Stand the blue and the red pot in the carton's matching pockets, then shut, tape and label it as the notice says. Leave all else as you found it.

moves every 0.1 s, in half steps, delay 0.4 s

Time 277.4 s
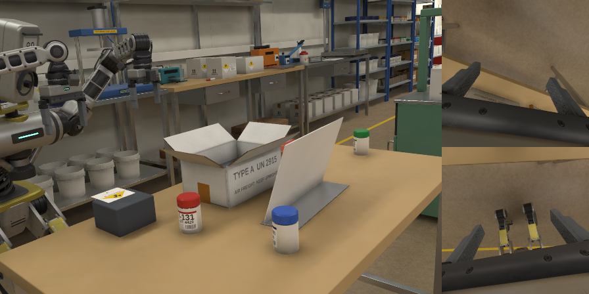C514 R388554544500600500450500414110e325513512 L431551621500600500550500586110e391511679

hold
R500496500 L500496500
R500486500e500486500 L500486500e500486500
R500470500e500470500 L500470500e500470500
R500458500e500458500 L500458500e500458500
R500448500e500454502 L500448500e500454498
R500446500e500454502 L500446500e498452496
R500452500e500456502 L500452500e500456498
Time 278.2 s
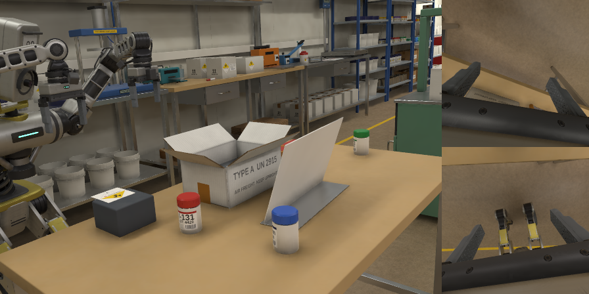C514 R388549544500600500450500414110e325510512 L432546621500600500550500586110e391508678

R500460500e500458500 L500460500e500458500
R500460500e500458500 L500462500e500458500
R500460500e500458498 L500460500e500458500
R500458500e500458500 L500458500e500458500
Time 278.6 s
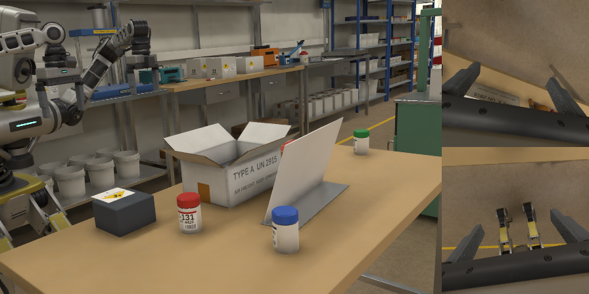C514 R388539544500600500450500414110e325500512 L431536621500600500550500586110e390498678

R500458500e500458500 L500458500e500458500
R500458500e500458500 L500458500e500458500
R500458500e500458500 L500458500e500458500
R500466500e500460498 L500464500e502460502
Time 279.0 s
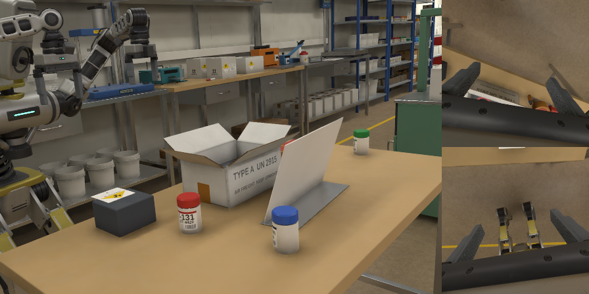C514 R388531544500600500450500414110e325491512 L432528621500600500550500586110e390489678

R500478500e500466496 L500476500e502466504
R500490500
hold
hold
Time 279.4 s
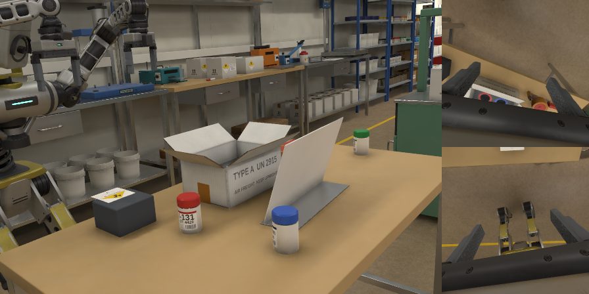C514 R388522544500600500450500414110e325482512 L432519621500600500550500586110e391480678

hold
hold
R500492500498500496500
R502484498495500492500
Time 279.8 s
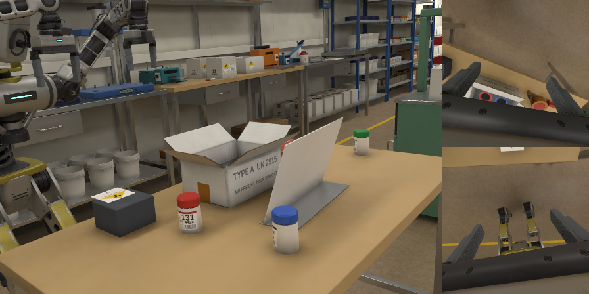C514 R388521544500600500450500414110e325480512 L432518621500600500550500586110e391478679

R504468498493500486500
R506456498489500483500
R506448498487500479500
R506446498486500477500
R506446496486500477500
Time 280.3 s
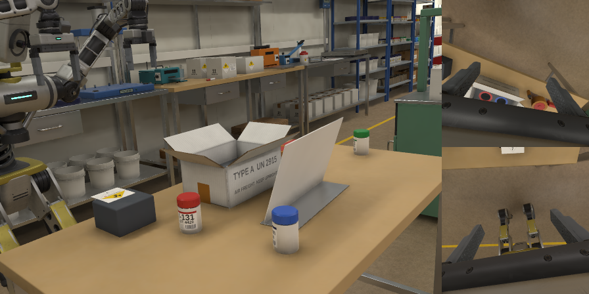C514 R388519544504600498450500414110e323479512 L432518621500600500550500586110e391478678

R506450496489500479500e473478516
R504462498491500485500e479482513
R502476500493500490500
R502488500
